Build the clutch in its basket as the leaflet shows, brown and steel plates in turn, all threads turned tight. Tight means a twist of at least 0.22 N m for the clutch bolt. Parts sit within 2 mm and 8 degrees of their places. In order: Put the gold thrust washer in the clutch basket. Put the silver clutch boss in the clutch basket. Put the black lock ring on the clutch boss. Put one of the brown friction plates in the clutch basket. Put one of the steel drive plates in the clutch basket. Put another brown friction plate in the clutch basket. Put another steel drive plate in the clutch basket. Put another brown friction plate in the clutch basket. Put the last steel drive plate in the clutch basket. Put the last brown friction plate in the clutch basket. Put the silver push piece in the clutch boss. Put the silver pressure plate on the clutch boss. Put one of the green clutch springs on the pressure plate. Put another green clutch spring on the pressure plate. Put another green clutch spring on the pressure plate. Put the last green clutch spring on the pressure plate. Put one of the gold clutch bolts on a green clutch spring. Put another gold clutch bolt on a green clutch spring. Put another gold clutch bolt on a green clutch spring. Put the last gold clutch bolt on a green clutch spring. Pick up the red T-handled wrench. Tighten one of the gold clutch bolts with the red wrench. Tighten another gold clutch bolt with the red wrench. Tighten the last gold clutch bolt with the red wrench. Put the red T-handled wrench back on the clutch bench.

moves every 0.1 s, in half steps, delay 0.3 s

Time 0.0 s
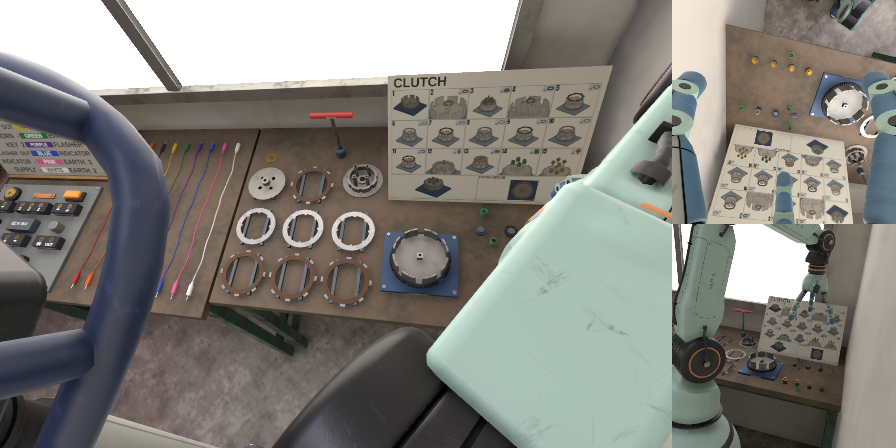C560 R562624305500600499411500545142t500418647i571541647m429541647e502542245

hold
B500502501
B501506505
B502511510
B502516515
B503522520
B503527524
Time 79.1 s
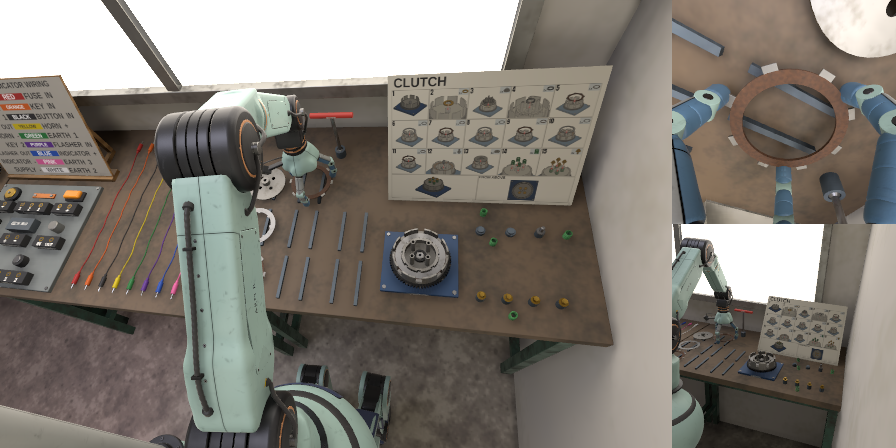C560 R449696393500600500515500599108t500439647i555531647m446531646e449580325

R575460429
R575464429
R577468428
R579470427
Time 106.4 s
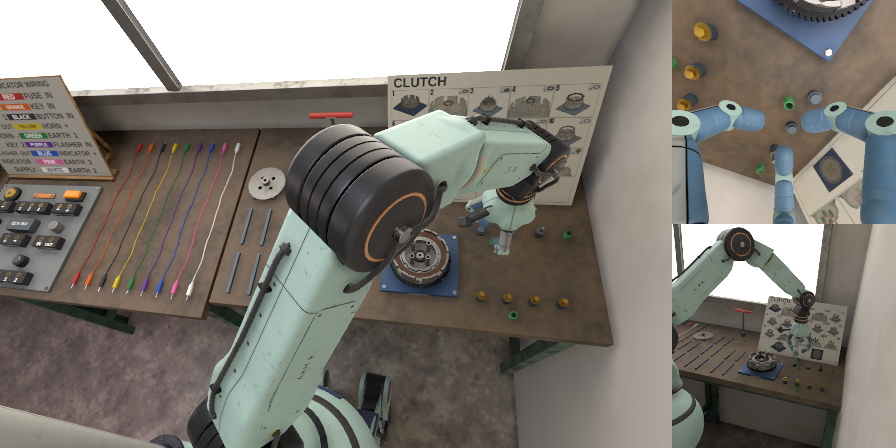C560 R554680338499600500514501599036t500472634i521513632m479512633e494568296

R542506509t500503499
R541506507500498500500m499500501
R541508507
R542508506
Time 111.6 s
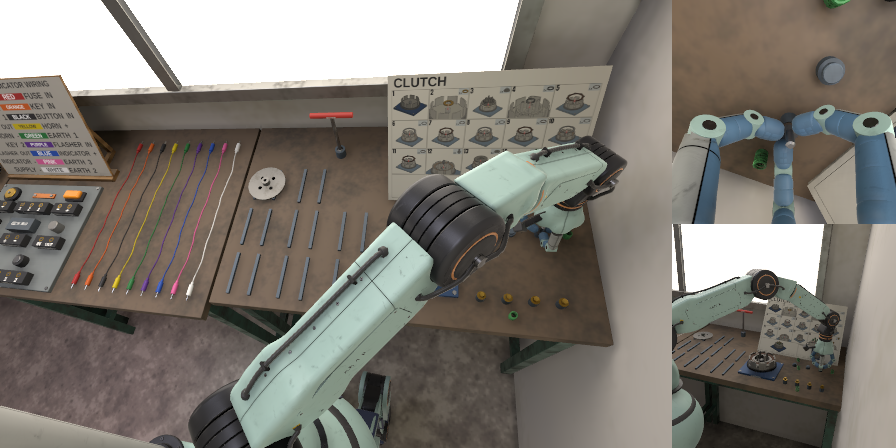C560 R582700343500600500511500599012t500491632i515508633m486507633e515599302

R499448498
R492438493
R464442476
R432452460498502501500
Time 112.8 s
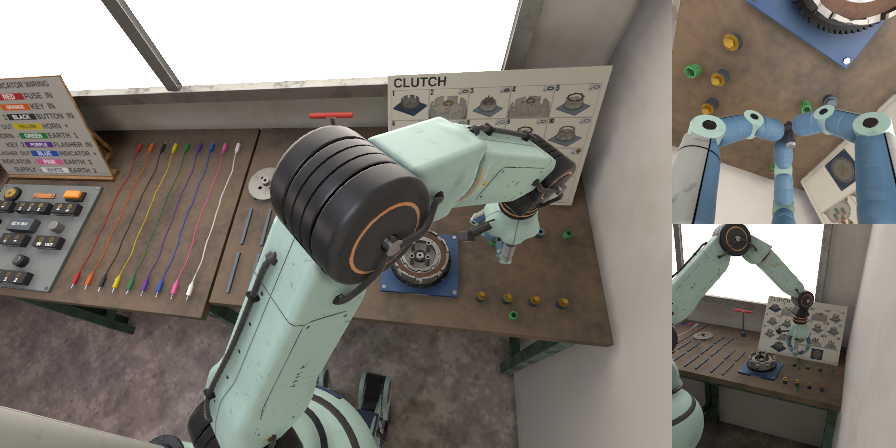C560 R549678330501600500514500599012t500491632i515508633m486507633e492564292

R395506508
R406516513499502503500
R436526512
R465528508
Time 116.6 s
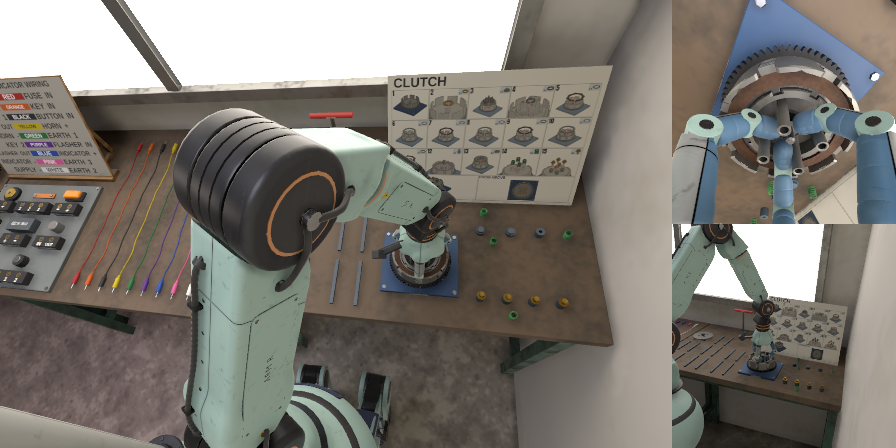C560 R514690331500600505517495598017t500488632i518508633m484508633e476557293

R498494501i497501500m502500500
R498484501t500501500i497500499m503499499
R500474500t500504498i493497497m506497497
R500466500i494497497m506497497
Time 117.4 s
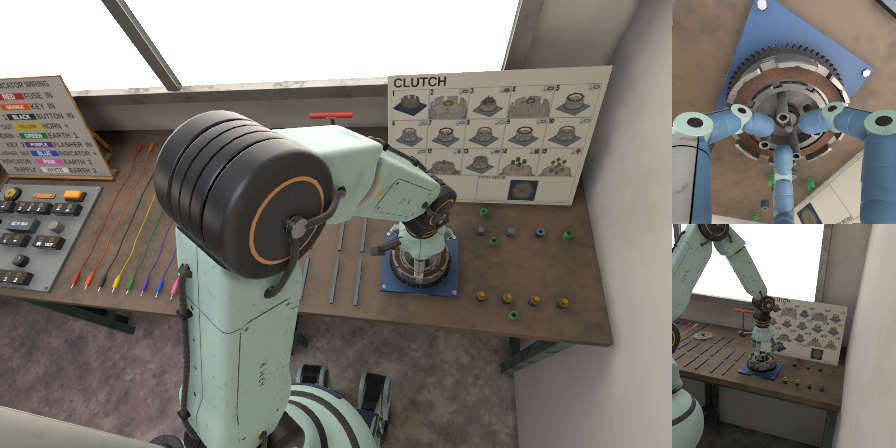C560 R514685331501600505517495598025t500482631i519510630m481510631e474554290

hold
R500498500t500496502
Ri500500501
hold
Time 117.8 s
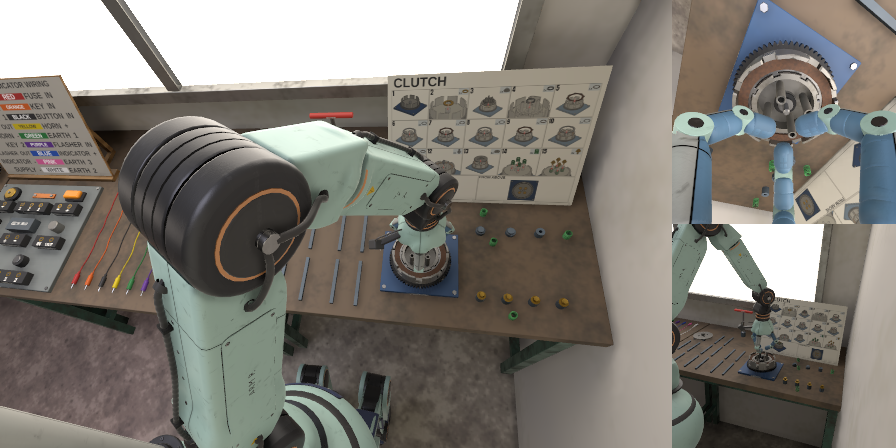C560 R514678331501600505517495598022t500483631i518510630m483509630e471551287

Rm500501500
Rt500493506i506504506m494504506
Rt500477514i522513515m478513515
Rt500456515i538522515m462522515
Rt500451508i544526508m455526508
Ri530518501m469518501
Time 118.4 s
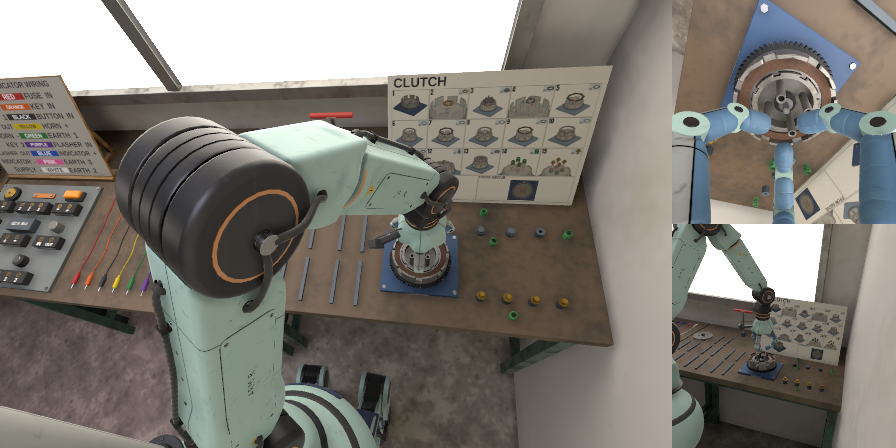C560 R514678331501600505517495598029t500478634i519511634m481511634e470551287

hold
Rt500493499i507504498m493504498
Rt500495499
Rt500499500
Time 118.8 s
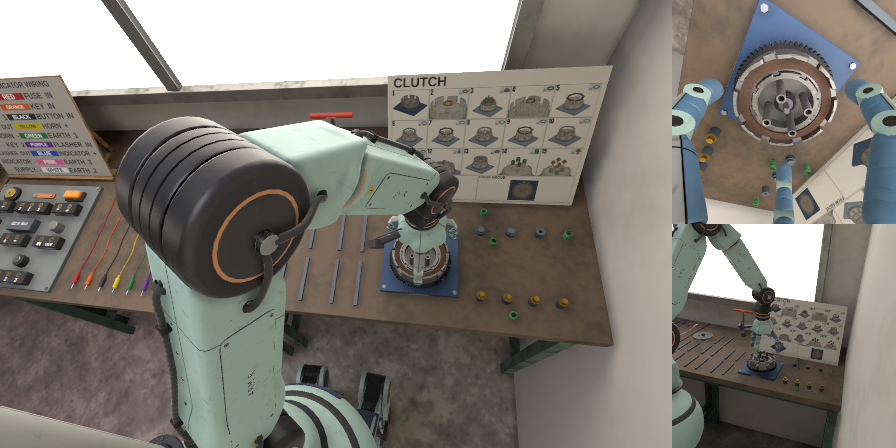C560 R514678331501600505517495598131t500427648i564537649m436537649e470551287

Rt500498499
R498500501t500504500i496497500m505497500
R490500508t500512499i490494499m510494499
R477500517m509495499
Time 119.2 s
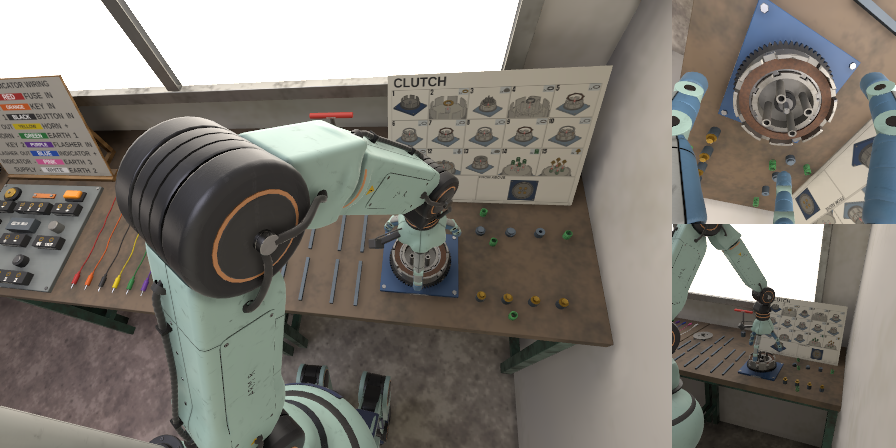C560 R514678331501600505517495598142t500419647i570541647m430541647e470551287

R462502526t500510499i492495499m508495499
R449502532t500506500i491494500m510495500
R442502539t500505500i490494500m511494500
R438504541t500505500i489494500m511494500
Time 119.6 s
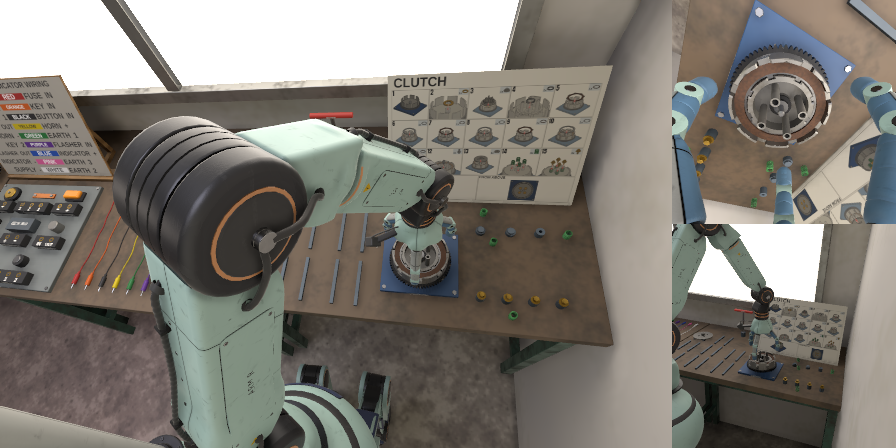C560 R512678332501600505517495598130t500427647i563536647m437536647e470551287

R437504544t500506500i490494500m510494500
R437504544498500501500t500507500i490494500m510494500
R436504542t500508500i490494500m510494500
R436504542t500509500i490494500m510494500
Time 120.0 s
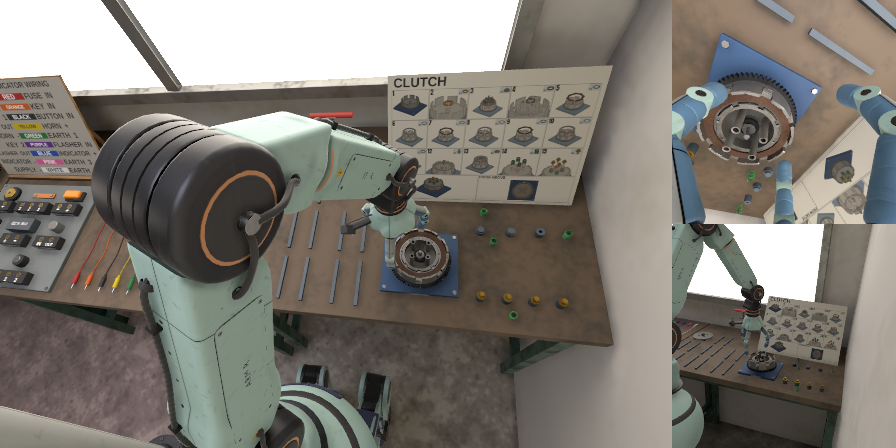C560 R499678341501600504517495598104t500437646i551529647m450529647e465551289

R438504541499498503500t500509500i489494500m510494500
R439504543t500509500i489494500m510494500
R437506544t500511500i489494500m510494500
R437506544t500512500i490494500m511494500
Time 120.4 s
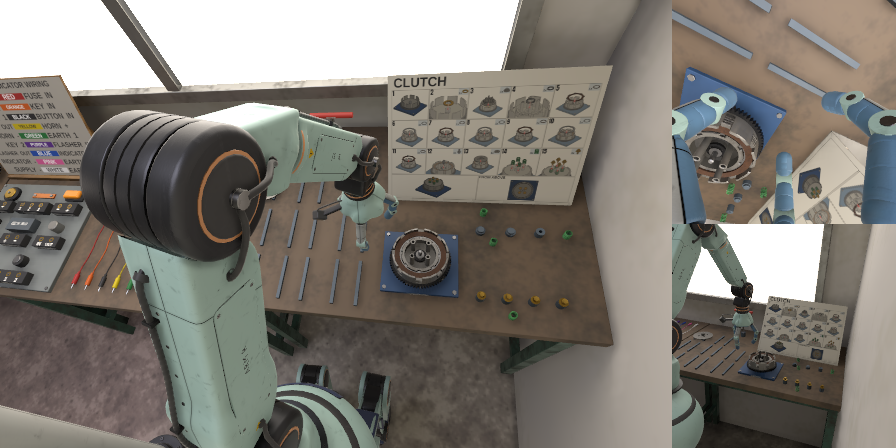C560 R486679350501600503517497599080t500446646i539522647m461522647e461553293

R438504541t500512500i495497500m504497500
R438504541498498501500t500512500i496498500m505497500
R436506542t500511500
R437506544t500502499i494497498m506497498
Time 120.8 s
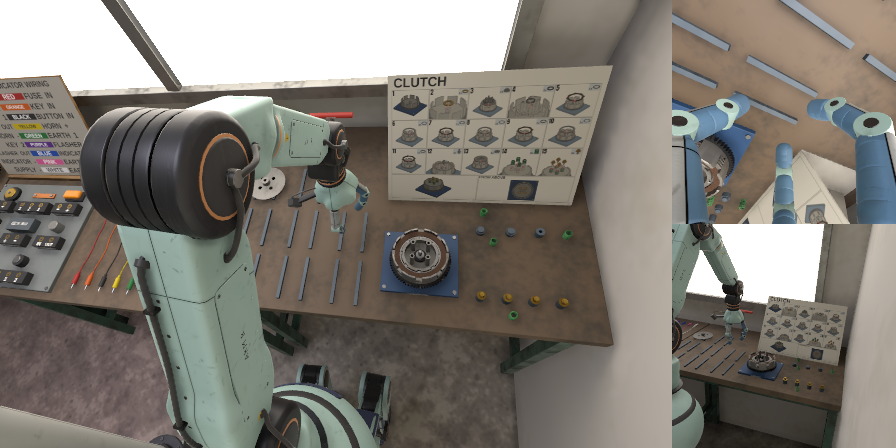C560 R474680358501600503516497599057t500457647i528516647m471517647e457555299

R437506544t500504500i499499500m501500500
R438506541499500503500t500502499i497498499m503498499
R436506542t500507499i494497498m506496498
R436506542498500501500t500501500i499500500m501500500
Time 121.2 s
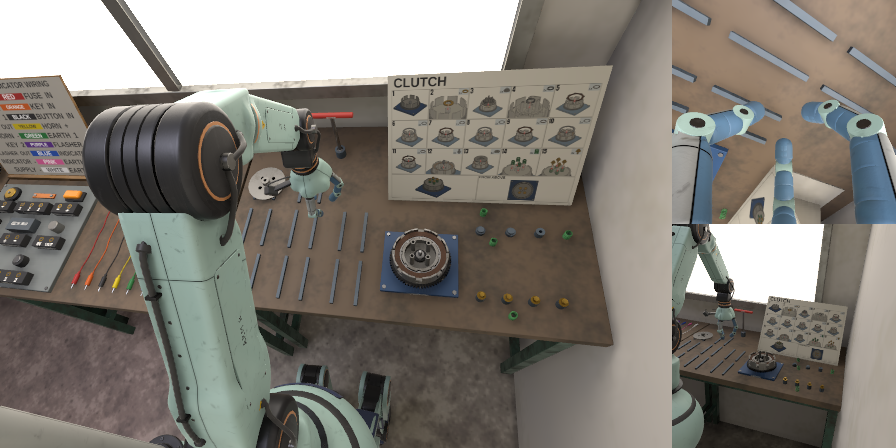C560 R459681369501600501515498599038t500471646i523513647m478513646e453559304

R437506544t500503500i497498499m503498499
R439508543t500499501i505502502m495503502
R438508541i504502501
R436508542499498503500
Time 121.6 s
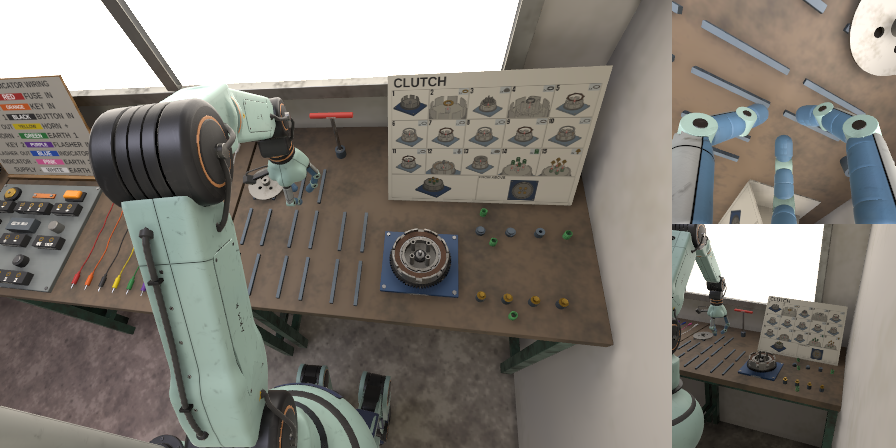C560 R445683378500600500515500599028t500475646i518511645m482510645e447564311

R438510541
R441512542
R444512540
R450512534500500500500
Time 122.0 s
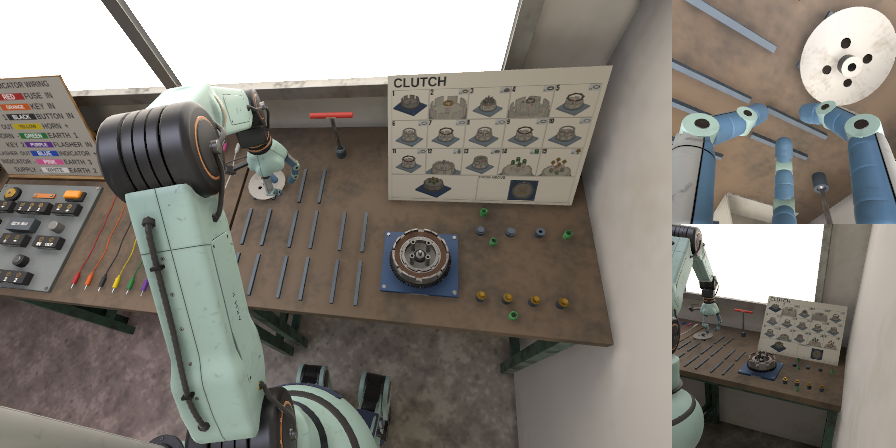C560 R431684387500600499515501599034t500475646i522512646m478513647e441571317

R465514524
R478514514
R489508506
hold
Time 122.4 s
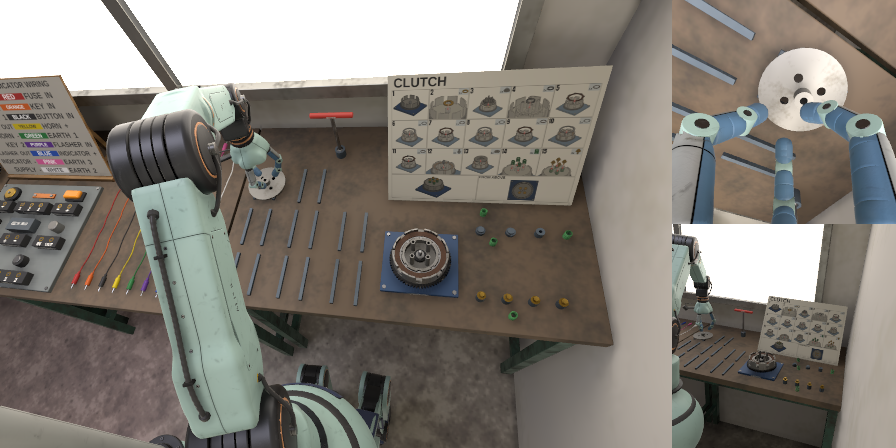C560 R419687395500600499515501599035t500475646i522513646m478513647e435579323

hold
hold
R503516501
R501532502502502499500
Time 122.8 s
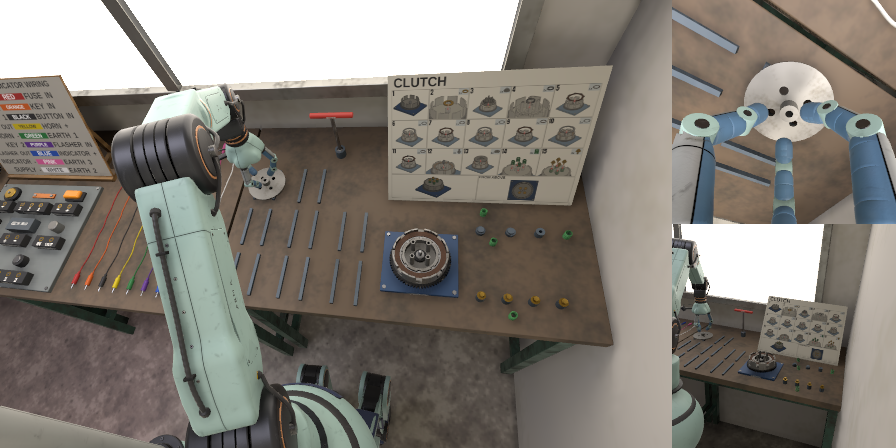C560 R416689397500600499515501599035t500475646i522513646m478513647e434582325

R501536502
R500530500
R500518500500500500500
hold
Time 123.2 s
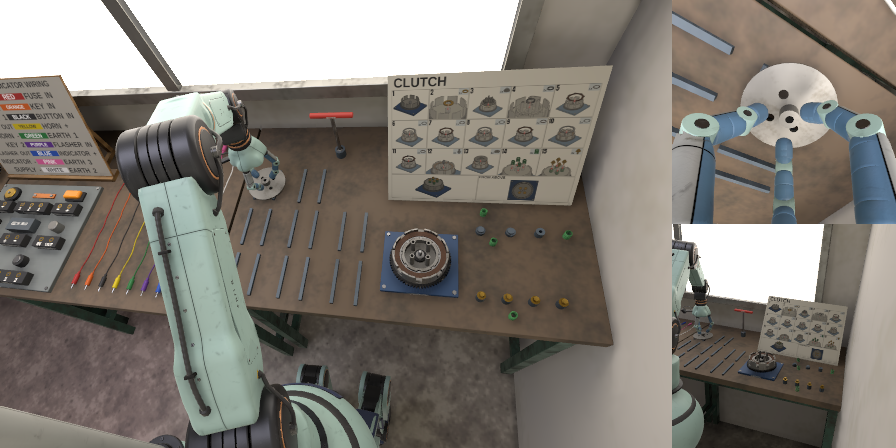C560 R416693397500600500515500599035t500475646i522513646m478513647e433583326

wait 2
Rt500505500i496498500m505497500
hold
Rt500505500i496498500m505497500
Rt500505500i496498500m505497499
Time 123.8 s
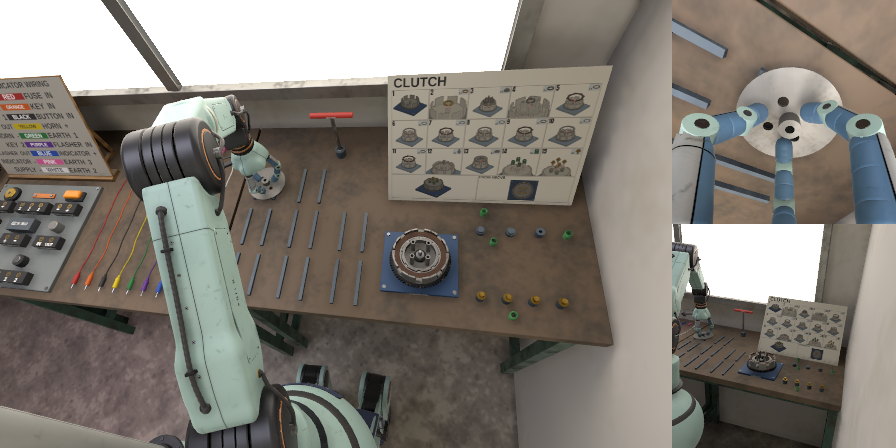C560 R416696397500600500515500599035t500475646i522513646m478513647e433585327

Rt500505500i496498500m505497500
Rt500505500i496498500m505497500
Rt500505500i501500500m500500499
Rt500505500i500501500m500501499
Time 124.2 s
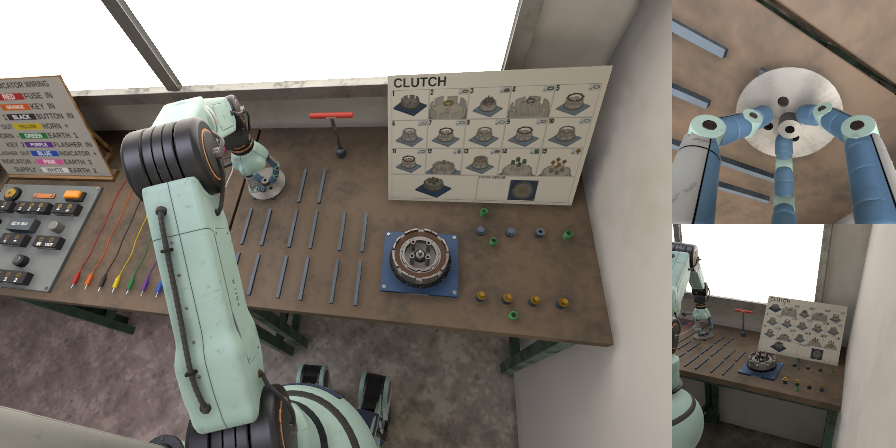C560 R416696397500600500515500599026t500480646i519511646m482510647e433585327

Rt500505500
Rt500505500
Rt500501499i496497498m504498498
Rt500503497i492494496m508495496
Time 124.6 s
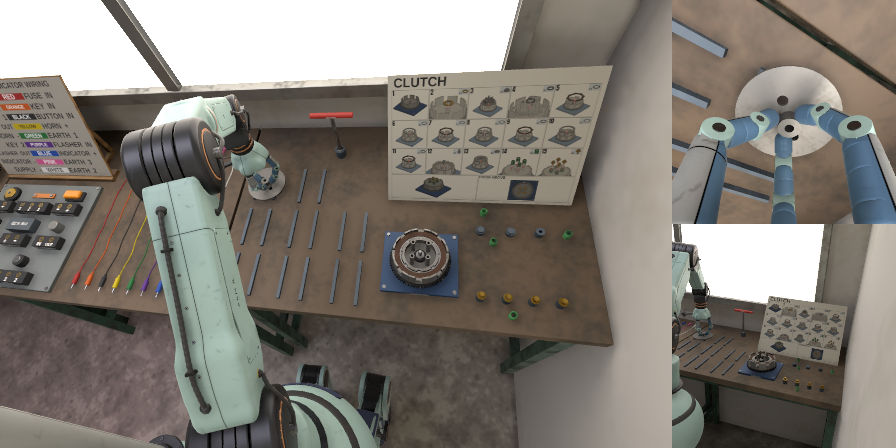C560 R416696397500600500515500599019t500487647i518510647m483509647e433585327

Rt500506496i488492494m512492494
Ri489494495m511494495
hold
hold
hold
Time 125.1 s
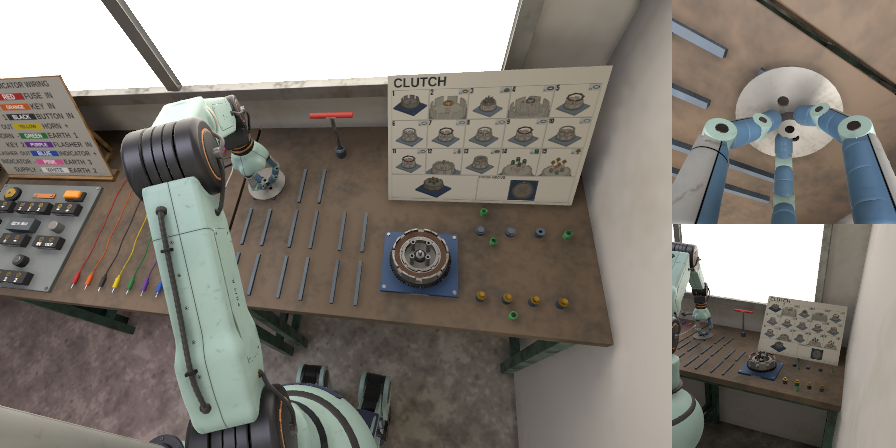C560 R416696397500600500515500599016t500489646i517509646m484508646e433585327

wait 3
R502488499
R502466499
R518450488
R548446467
R572452452
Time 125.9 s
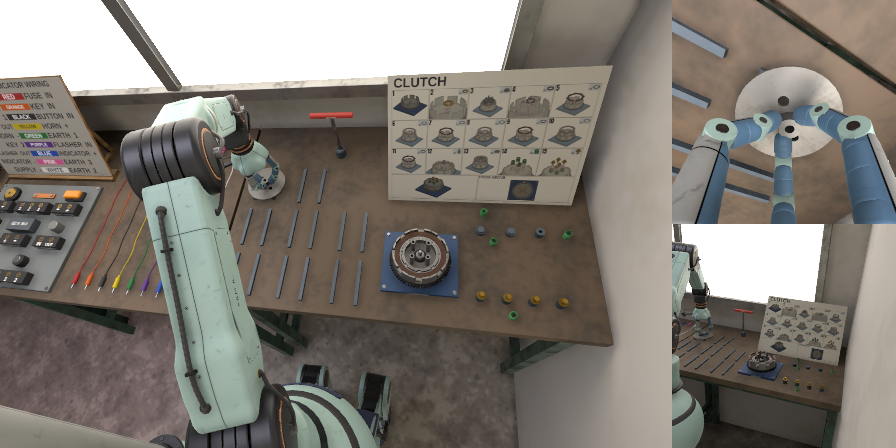C560 R416696397500600500515500599016t500489646i517509646m485508646e433585327

R581462444
R586472441
R588476440
R588480440
